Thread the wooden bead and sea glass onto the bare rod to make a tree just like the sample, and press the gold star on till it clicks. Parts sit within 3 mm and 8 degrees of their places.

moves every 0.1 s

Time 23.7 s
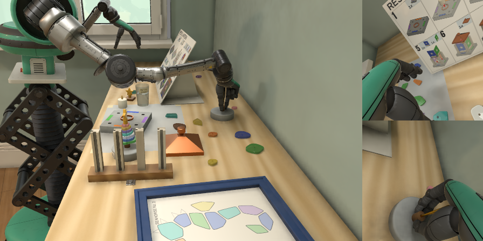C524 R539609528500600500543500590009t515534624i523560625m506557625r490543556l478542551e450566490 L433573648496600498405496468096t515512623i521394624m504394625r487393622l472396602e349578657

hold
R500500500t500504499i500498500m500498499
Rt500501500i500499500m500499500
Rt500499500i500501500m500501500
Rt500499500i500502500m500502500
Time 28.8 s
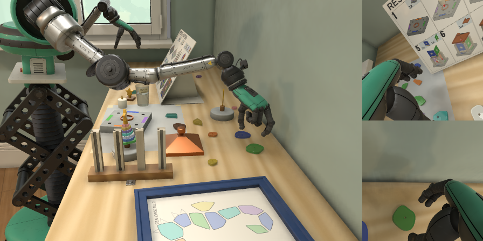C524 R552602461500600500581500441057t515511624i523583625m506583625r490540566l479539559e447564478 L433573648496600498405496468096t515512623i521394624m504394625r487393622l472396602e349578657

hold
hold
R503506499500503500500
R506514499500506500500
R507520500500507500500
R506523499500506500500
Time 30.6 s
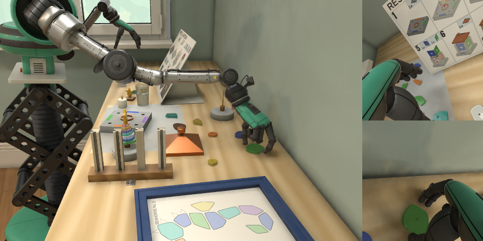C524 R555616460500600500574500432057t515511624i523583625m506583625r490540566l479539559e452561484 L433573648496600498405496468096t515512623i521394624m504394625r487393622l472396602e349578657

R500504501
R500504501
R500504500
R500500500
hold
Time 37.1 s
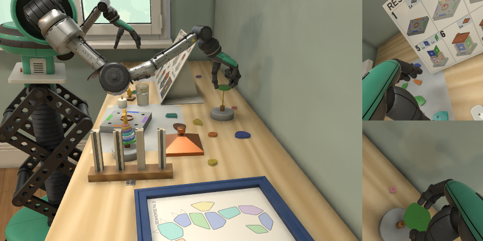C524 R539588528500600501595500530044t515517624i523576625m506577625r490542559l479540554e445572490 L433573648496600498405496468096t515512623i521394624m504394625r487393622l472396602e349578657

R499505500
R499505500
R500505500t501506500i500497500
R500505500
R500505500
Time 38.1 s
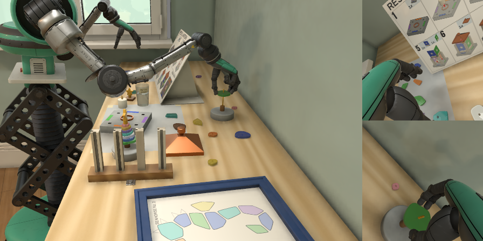C524 R539594528500600500595500530044t515517625i524576626m506577625r490542559l479540554e443574490 L433573648496600498405496468096t515512623i521394624m504394625r487393622l472396602e349578657

R500505500
R500505500
R500504500
R500504500
R500505500
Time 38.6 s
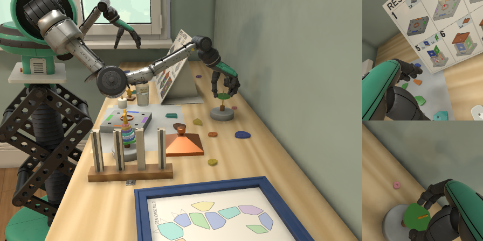C524 R539597528500600500595500530044t515517625i524576626m506577625r490542559l479540554e442575490 L433573648496600498405496468096t515512623i521394624m504394625r487393622l472396602e349578657

R499505500
R499505500
R500505500
R500505500
R500505500
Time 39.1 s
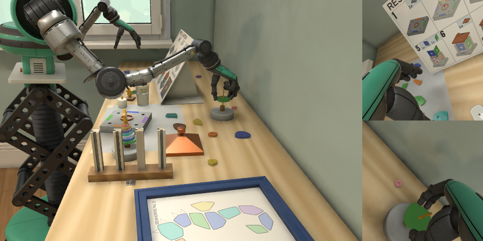C524 R539600528500600500595500530044t515517625i524576626m506577625r490542559l479540554e442575490 L433573648496600498405496468096t515512623i521394624m504394625r487393622l472396602e349578657

R500505500
R500505500
R500505500
R500505500
R500504500
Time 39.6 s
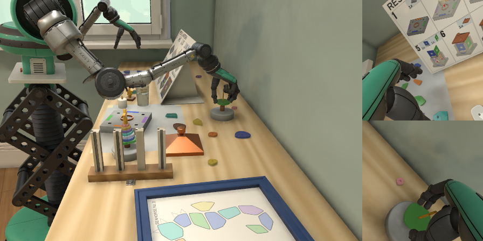C524 R539603528500600500595500530044t515517625i524576626m506577625r490542559l479540554e441576490 L433573648496600498405496468096t515512623i521394624m504394625r487393622l472396602e349578657

R499504500
R499505500
R500505500
R500505501
R500505500
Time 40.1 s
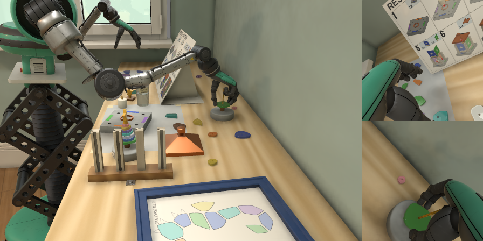C524 R539605528500600500595500530044t515517625i524576626m506577625r490542559l479540554e440577490 L433573648496600498405496468096t515512623i521394624m504394625r487393622l472396602e349578657

R499505500
R499506500
R499506500
R500499500
hold
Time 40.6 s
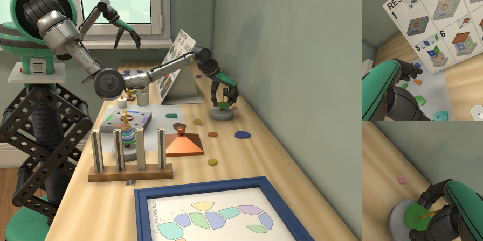C524 R539605528500600500595500530044t515517625i524576626m506577625r490542559l479540554e440577490 L433573648496600498405496468096t515512623i521394624m504394625r487393622l472396602e349578657

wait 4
Rt500503500i500499500m500499500
Rt500501500i500501500m500499500
Rt500499500m500501500
Rt500498500i500502500m500502500
Rt500498500i500502500m500503500
Rt500497500i500503500m500503500
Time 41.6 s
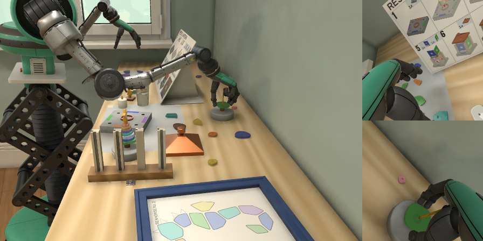C524 R539606528500600500595500530049t515515625i524578626m506579625r490542559l479540554e440577490 L433573648496600498405496468096t515512623i521394624m504394625r487393622l472396602e349578657

Rt500495500i500506500m500505500r500500502l500500502
Ri500505500m500503500r500500503l500499504
Ri500503500m500502500r500501503
Rr500500502l501499503
Rt500500499r500500502
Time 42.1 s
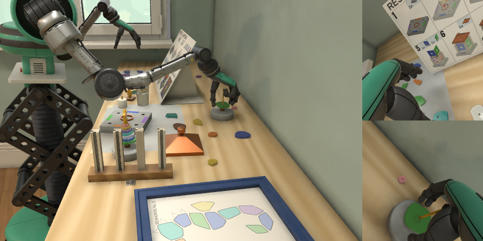C524 R539606528500600500595500530058t515510625i524584626m506583625r490542563l479539559e440577490 L433573648496600498405496468096t515512623i521394624m504394625r487393622l472396602e349578657

hold
Rr500500502l500500501
Rr500499501
Rr500499501
R499493500r500499501
R499481500
R500467500i500499500
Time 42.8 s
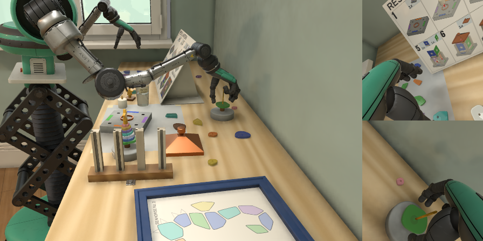C524 R539601528500600500596500530058t515510624i524584626m506583625r490540566l479539560e441576490 L433573648496600498405496468096t515512623i521394624m504394625r487393622l472396602e349578657

R500456500
R501449498
R502447495500502500500
R503450487500506500500
R504454477500511500500
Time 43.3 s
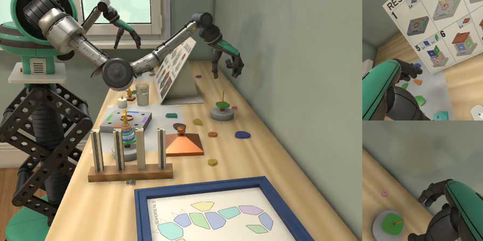C524 R540575524501600501597499524058t515510624i524583626m506583625r490540566l479539560e448569490 L433573648496600498405496468096t515512623i521394624m504394625r487393622l472396602e349578657

R506464466500514501500
R509476456500515501500
R510491451500516500500
R509505450499517500500
R508519455499518500500
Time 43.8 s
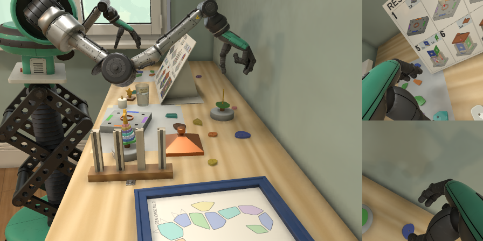C524 R544569501500600501600500495058t515510624i524583626m506583625r490540566l479539560e450563484 L433573648496600498405496468096t515512623i521394624m504394625r487393622l472396602e349578657

R507532463499518500500
R506541471499518500500
R504547477499517500500
R503549483500516499500
R502547487500514499500
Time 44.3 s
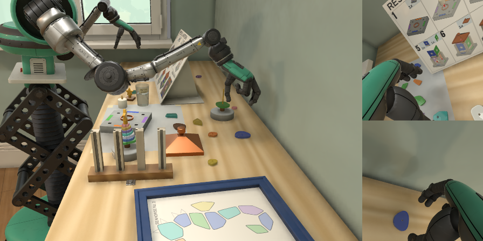C524 R547591487500600501594500465058t515510624i524583626m506583625r490540566l479539560e444569482 L433573648496600498405496468096t515512623i521394624m504394625r487393622l472396602e349578657

R501540490499512500500
R501530492499509500500
R501518496499506500500
R500508499
hold
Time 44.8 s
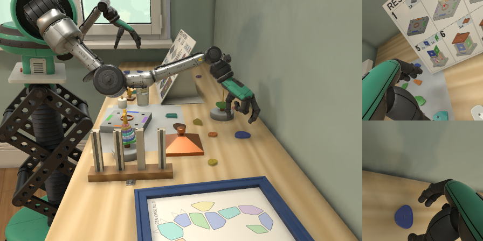C524 R547603484500600500589500454058t515510624i524583626m506583625r490540566l479539560e443572484 L433573648496600498405496468096t515512623i521394624m504394625r487393622l472396602e349578657

hold
hold
hold
R505506500501501500500
R509514500501503499500
R510521501500503499500
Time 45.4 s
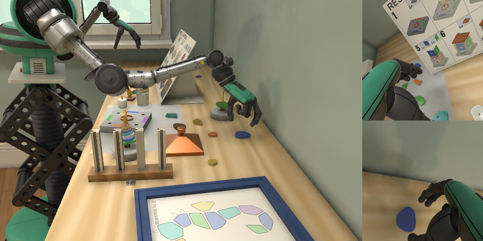C524 R549606485500600501588500452058t515510624i524583626m506583625r490540566l479539560e444572485 L433573648496600498405496468096t515512623i521394624m504394625r487393622l472396602e349578657

R508523501500503500500
R505520501500502500500
R502514500
R500508499
hold
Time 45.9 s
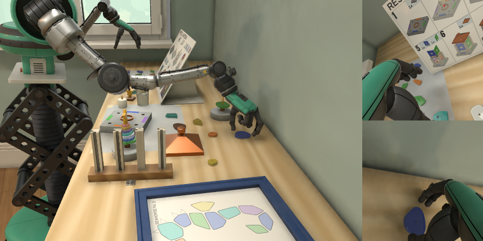C524 R551614485500600500587500450058t515510624i524583626m506583625r490540566l479539560e445571488 L433573648496600498405496468096t515512623i521394624m504394625r487393622l472396602e349578657

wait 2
R500500500
R500502501
R500504501500501500500
R499505501
R500504500
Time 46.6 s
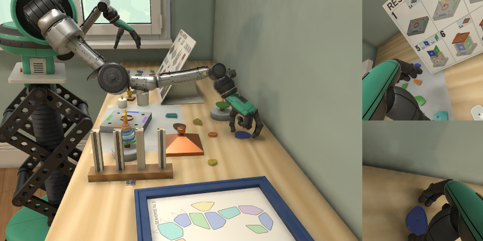C524 R551616485500600500586500449058t515510624i524583626m506583625r490540566l479539560e445572488 L433573648496600498405496468096t515512623i521394624m504394625r487393622l472396602e349578657

R500504500
R500504500
R499505500
R500500500i500501500
hold
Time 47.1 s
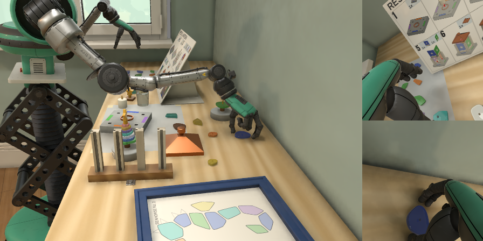C524 R551617485501600500586500449058t515510624i524583626m506583625r490540566l479539560e445572488 L433573648496600498405496468096t515512623i521394624m504394625r487393622l472396602e349578657

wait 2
R499500500
hold
Rt500502500i500499500m500499500
Rt500506500i500495500m500495500
hold
Rt500505500i500495500m500495500
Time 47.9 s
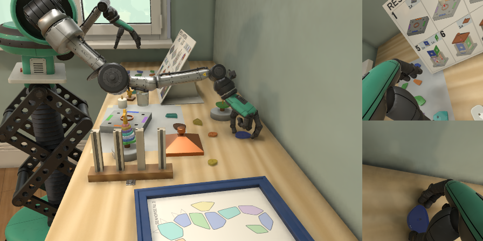C524 R551617485500600500586500449049t515515624i524580626m506579625r490540566l479539560e445572488 L433573648496600498405496468096t515512623i521394624m504394625r487393622l472396602e349578657

Rt500504500i500495500m500495500
Rt500504500i500495500m500495500
Rt500499500i500494500m500501500
Rt500502500i500499500m500499500
Rt500507499i499498499m500497499r500500498l500500498
Rr500500497l501500497
Rr500500497
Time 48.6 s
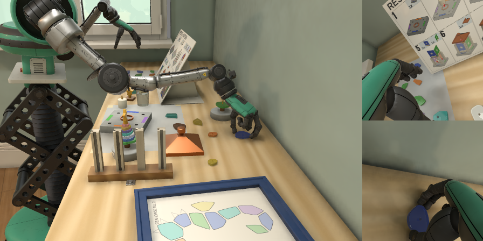C524 R551617485500600500586500449045t515516624i524577625m506577625r490540564l479539558e445572488 L433573648496600498405496468096t515512623i521394624m504394625r487393622l472396602e349578657

Rt501506500i500497500r500500497l501501497
Rr500500497
hold
R500496500r500501498l500501498
R500492500
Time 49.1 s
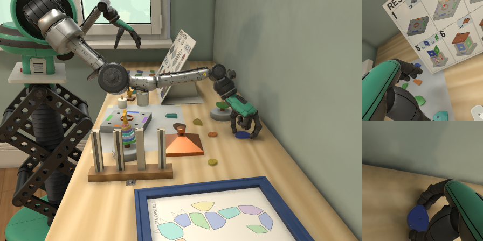C524 R551617485500600500586500449045t515516624i524577625m506577625r490541560l479540554e445572488 L433573648496600498405496468096t515512623i521394624m504394625r487393622l472396602e349578657

R500483500
R500475500
R499465502500497500500
R498456505500494500500
R496450509500489500500
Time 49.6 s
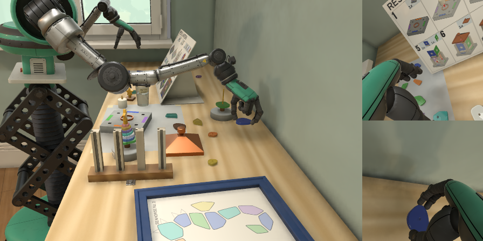C524 R551602486501600500588500453045t515516625i524577625m506577625r490541559l479541553e446570486 L433573648496600498405496468096t515512623i521394624m504394625r487393622l472396602e349578657

R494450514500484501500
R491456520500482501500
R489464526500482501500
R485476535500481500500
R482487542500481500500
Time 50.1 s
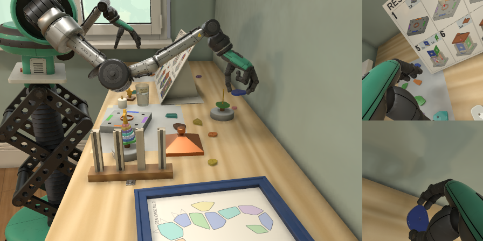C524 R546581498501600500598499482045t515516625i524577625m506577625r490541559l479541553e447568485 L433573648496600498405496468096t515512623i521394624m504394625r487393622l472396602e349578657

R481496545500482501500
R482498544501484501500
R485500536501487501500
R489501526501491501500
R494500514500495500500
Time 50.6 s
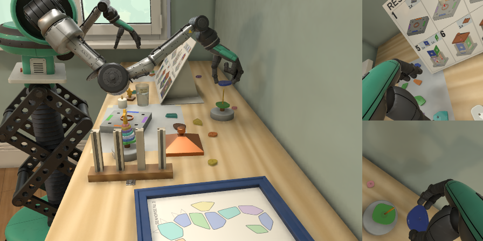C524 R538580518500600500600500508045t515516625i524577625m506577625r490541559l479541553e445572488 L433573648496600498405496468096t515512623i521394624m504394625r487393622l472396602e349578657

hold
hold
hold
R502502508501500500500t499506499m500497500
R504506516
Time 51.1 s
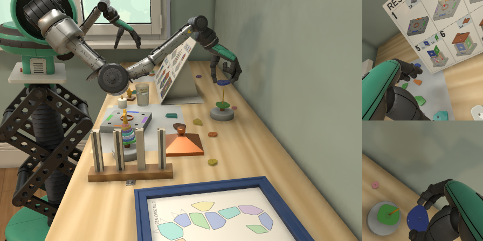C524 R537580520500600500600500509045t515516625i524577625m506577625r490541559l479541553e445572489 L433573648496600498405496468096t515512623i521394624m504394625r487393622l472396602e349578657

R505509521
R505510519
R503511514
R502510507501500500500
R500506502
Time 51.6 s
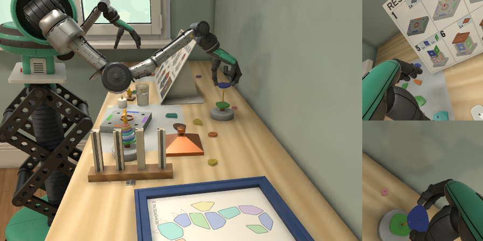C524 R540586528500600500600500509045t514516624i524577625m506577626r490541559l479541553e445573494 L433573648496600498405496468096t515512623i521394624m504394625r487393622l472396602e349578657

R500502500
hold
hold
R500501500t501506499
R500503500499500500500
R499505500
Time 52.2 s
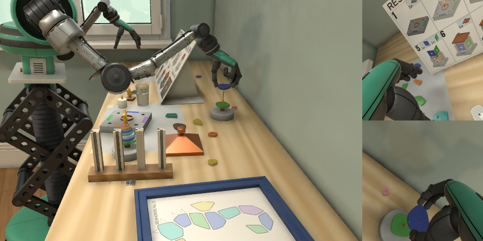C524 R540587528500600501600500509045t514516624i524577625m506577626r490541559l479541553e445573494 L433573648496600498405496468096t515512623i521394624m504394625r487393622l472396602e349578657

R499505500499500500500
R500505500
R500505500
R500505500
R500505500
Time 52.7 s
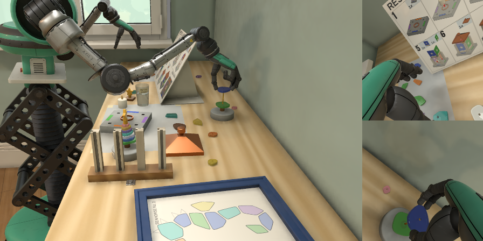C524 R540590528500600500600500509045t515516624i524577625m506577626r490541559l479541553e444574494 L433573648496600498405496468096t515512623i521394624m504394625r487393622l472396602e349578657

R500505500
R500505500
R500505500
R499505500
R499505500
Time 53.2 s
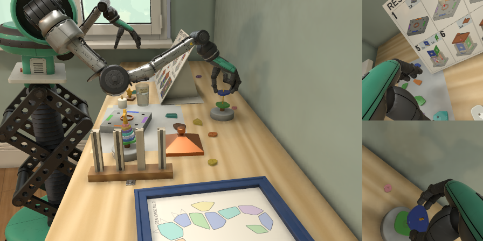C524 R540593528500600500600500509045t515516624i524577625m506577626r490541559l479541553e443575494 L433573648496600498405496468096t515512623i521394624m504394625r487393622l472396602e349578657

R500505500
R500505500
R500505500
R500505499t502506500
R500505499
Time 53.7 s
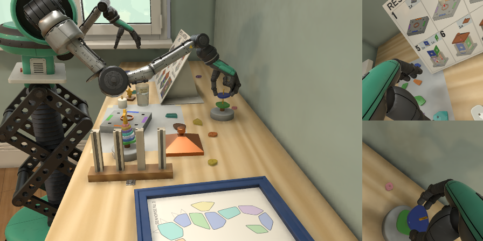C524 R540596528500600500600500509045t515516624i524577625m506577626r490541559l479541553e442576494 L433573648496600498405496468096t515512623i521394624m504394625r487393622l472396602e349578657

R500505500
R500505500
R499505500
R499505500
R500505500
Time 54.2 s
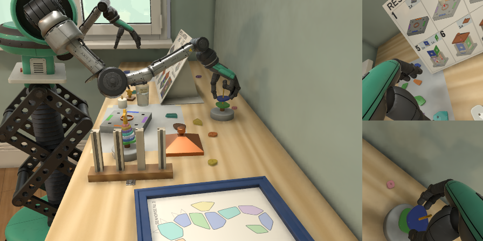C524 R540599528500600500600500509045t516516625i524577625m506577626r490541559l479541553e442576493 L433573648496600498405496468096t515512623i521394624m504394625r487393622l472396602e349578657

R500505500t499506499
R500505500
R500505500
R500505500
R499505500
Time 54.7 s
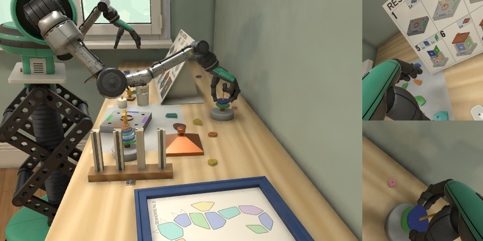C524 R540602528500600500600500509045t515516624i524577625m506577626r490541559l479541553e441577494 L433573648496600498405496468096t515512623i521394624m504394625r487393622l472396602e349578657

R499506500
R500505500
R500505500
R500506500
R500500500
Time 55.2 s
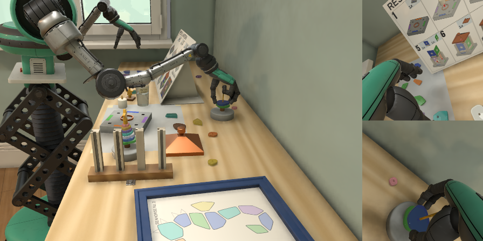C524 R540604528500600500600500509045t515516624i524576625m506576625r490541559l479541553e440578494 L433573648496600498405496468096t515512623i521394624m504394625r487393622l472396602e349578657

hold
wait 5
Rt500503500i500499500m500499500
Rt500499500i500501500m500501500
hold
Rt500498500i500502500m500502500
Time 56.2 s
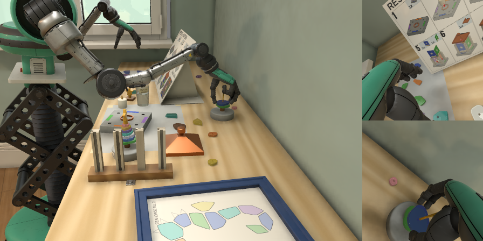C524 R540604528500600500600500509048t515514624i524578625m506578626r490541559l479541553e440578494 L433573648496600498405496468096t515512623i521394624m504394625r487393622l472396602e349578657

Rt500498500i500502500m500502500
Rt500497500i500504500m500504500
Rt500496500i500505500m500505500r500500502l500500502
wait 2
Rr500500502l500500502
hold
Rr500500502
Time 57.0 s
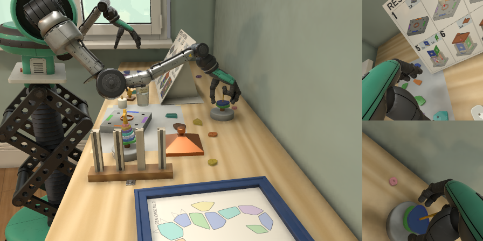C524 R540604528500600500600500509059t515510624i524583625m506584626r490541563l478541557e440578494 L433573648496600498405496468096t515512623i521394624m504394625r487393622l472396602e349578657

Rr500500502l500500502
Rr500500502
Rr500500502
R500491500l500499501
R500479500t500501500i500499500m500499500r500499501l501498501
R500464499t500502500
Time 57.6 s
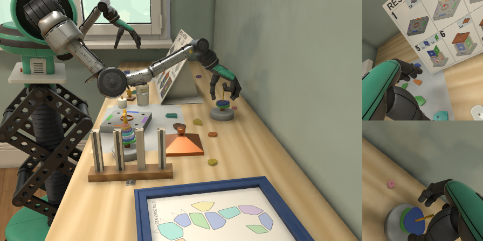C524 R540598528500600500600500509058t515510624i524583625m506583626r490541566l479539559e441577494 L433573648496600498405496468096t515512623i521394624m504394625r487393622l472396602e349578657

R500453499t501506500i499497500m500497499r500500499l501500499
R493450503500499500500t500503500i500497500m500497500r500500501l500500501
R481454509500498500500t500503500i500498500m500498500r499500500l500500501
R468465514500496500500t500505500i500497500m500497500r500500498l500500498
R458476519500494501500t500501500i500499500m500499500r500500501l501500500
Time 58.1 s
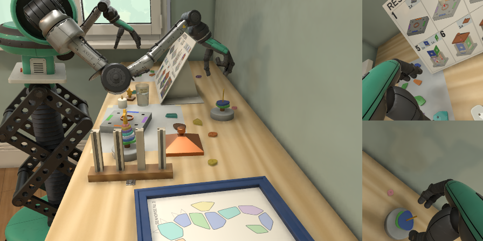C524 R530576532501600500599499513048t515516624i524579625m506579625r490540565l479539558e445573494 L433573648496600498405496468096t515512623i521394624m504394625r487393622l472396602e349578657

R452485522500494501500t500499500r500500501l500500501
R450488523500494501500m500501500l500500501
R450488523500494501500
R450489524500493501500
R450491526500493501500
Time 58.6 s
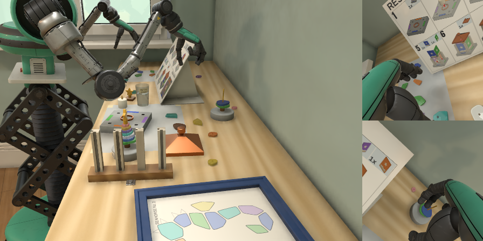C524 R505569545501600500597499524050t515514624i524579625m506580625r490540566l479539560e439579494 L433573648496600498405496468096t515512623i521394624m504394625r487393622l472396602e349578657

R450492527500493501500
R451494528500494502500
R452495529500494502500e497504511
R453496530500494501500e509492495
R453497531500493500500e521479482
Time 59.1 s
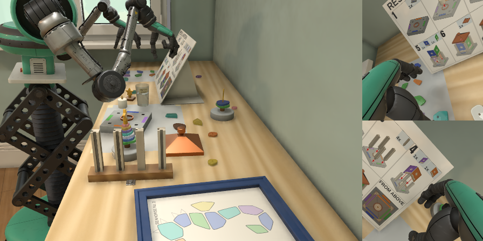C524 R480566560501600500594499535050t515514624i524579625m506580625r490540566l479539560e438581497 L433573648496600498405496468096t515512623i521394624m504394625r487393622l472396602e349578657

R453499531500493501500e527472483
R453500531500494502500e528470493
R454501532500494502500e528469504
R454501533501494501500e527469513
R454502533501493501500e523472522
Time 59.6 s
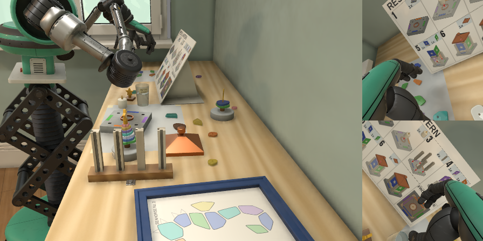C524 R456566577501600500589499545050t515514624i524579625m506580625r490540566l479539560e452565495 L433573648496600498405496468096t515512623i521394624m504394625r487393622l472396602e349578657

R455503533500493501500e518475530
R457506535500493501500e514476535
R459511538501493501500e512474537
R464517540501493501500e510473536
R469522540500493501500e505476535
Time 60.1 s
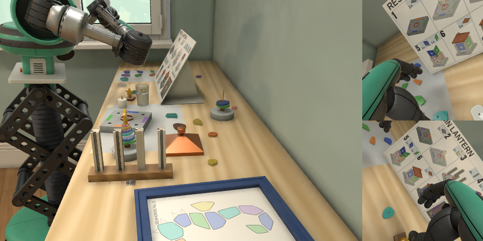C524 R435572596501600499583500556050t515514624i524579625m506580625r490540566l479539560e460551513 L433573648496600498405496468096t515512623i521394624m504394625r487393622l472396602e349578657

R474527540500493501500e498489533
R479532540501493501500e492503530
R484536539501493501500e489511525
R489539539501493500500e487512522
R493539537501493500500e487511519
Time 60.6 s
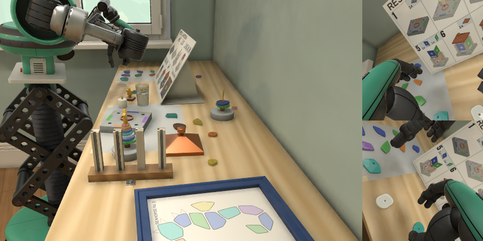C524 R427590617500600499576500565050t515514624i524579625m506580625r490540566l479539560e456551529 L433573648496600498405496468096t515512623i521394624m504394625r487393622l472396602e349578657

R494538535501494500500e487511517
R496532529502495500500e486514514
R497524522502496500500e486518508
R498515512e489516503
R499506505e494509501
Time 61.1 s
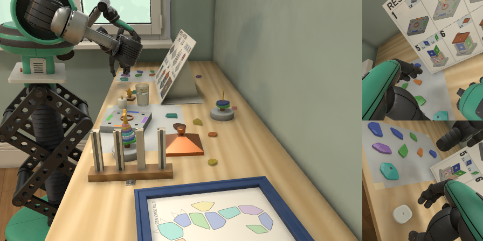C524 R425602628500600500571500570050t515514624i524579625m506580625r490540566l479539560e449558536 L433573648496600498405496468096t515512623i521394624m504394625r487393622l472396602e349578657

R500502501
hold
hold
R500504503
R500511508
